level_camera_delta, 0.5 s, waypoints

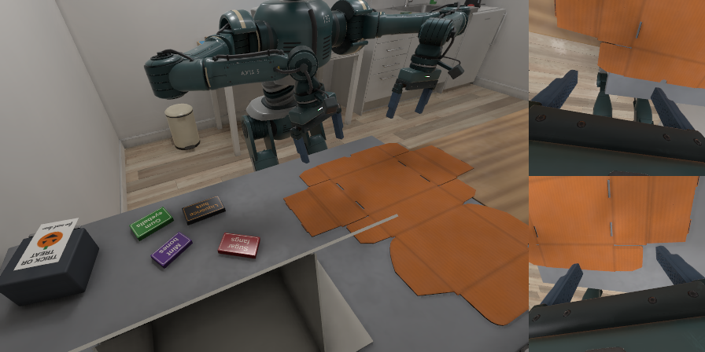R 131 363 565, 28 96 -6, -80 20 -56, 110. L 405 357 728, -10 99 -5, -91 -11 -41, 110. Base. Camera 489, -3 63 78, 100 5 0

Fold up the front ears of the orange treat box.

R470500528515516522500 L500501500 B500500500
